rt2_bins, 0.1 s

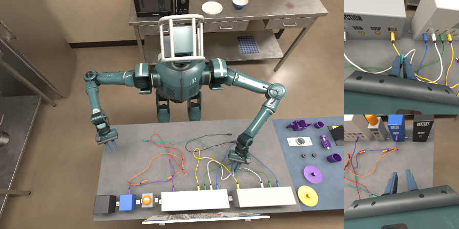R 412 -413 171, 61 19 -77, 29 -96 0, 22. L 552 283 80, 63 -21 -75, -28 -96 2, 10. Base. Camera 702 -68 1159, -45 1 -89, 6 100 -2

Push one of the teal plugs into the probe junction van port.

0 128 128 128 128 128 128 203 136 148 125 128 126 139 254 128 128 128
